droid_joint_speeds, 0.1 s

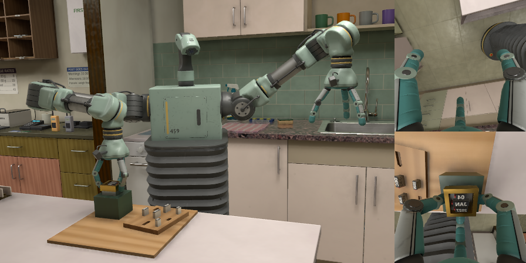R joints 108 45 -106 123 -113 96 2, 419 -199 98, 3 -1 -100, -72 -70 -2, 44, tips 0 -35 146, 30 21 146, -16 9 142. L joints -11 128 11 90 -87 107 -117, 396 494 290, 0 0 -100, 0 -100 0, 142, tips 0 82 147, 71 -41 147, -71 -41 147. Torso joints 337. Camera 1620 144 463, -98 -7 -16, -6 100 -3

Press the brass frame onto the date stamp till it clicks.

[-0.02, 0.00, -0.01, 0.00, -0.02, -0.02, 0.01, 0.80, 0.000, 0.000, 0.000, 0.000, 0.000, 0.000, 0.000, 0.000, 0.000, -0.01, 0.00, 0.01, -0.01, 0.00, 0.00, 0.00, 0.00, 0.000, 0.000, 0.000, 0.000, 0.000, 0.000, 0.000, 0.000, 0.000, 0.000]
